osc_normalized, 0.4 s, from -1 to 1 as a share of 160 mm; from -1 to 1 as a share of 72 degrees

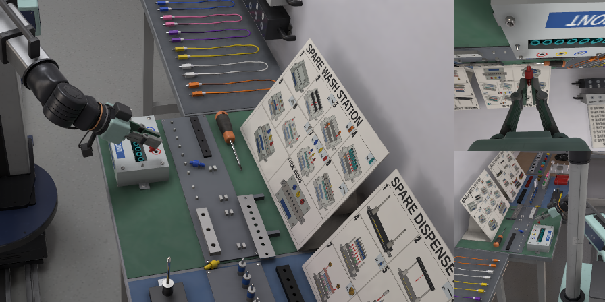R 596 440 111, -4 83 -56, -100 -5 1, 8. Base. Camera 1760 216 1137, -71 25 -66, 25 96 9

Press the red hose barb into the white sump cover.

[-0.120, 0.006, -0.096, 0.248, 0.004, -0.013, 0.99, 0.000, 0.000, 0.000]
